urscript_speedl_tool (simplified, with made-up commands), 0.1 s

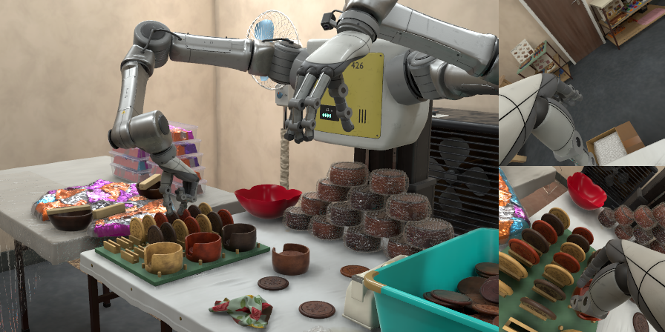R -190 432 1481, -12 99 -11, 75 16 65, 6, tips 16 35 134, 17 67 136, 7 47 80, -11 44 71. L 108 135 908, 0 100 0, 70 0 71, 104, tips 9 10 133, 25 -112 135, 6 -113 135, -11 -113 131. Base. Camera 560, 0 21 98, 100 0 0

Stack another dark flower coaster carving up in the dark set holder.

right: speedl(in_tool([0.081, -0.085, 0.064, -0.49, -0.02, 0.00]), a=5)
right: rq_move(240)
right: set_thumb([0.000, 0.000, 0.000])
right: set_index([0.000, 0.000, 0.000])
right: set_middle([0.000, 0.000, 0.000])
right: set_ring([0.000, 0.000, 0.000])
left: speedl(in_tool([0.000, 0.000, 0.000, 0.00, 0.00, 0.00]), a=5)
left: rq_move(0)
left: set_thumb([0.000, 0.000, 0.000])
left: set_index([0.000, 0.000, 0.000])
left: set_middle([0.000, 0.000, 0.000])
left: set_ring([0.000, 0.000, 0.000])
set_base([0.000, 0.000, 0.00])
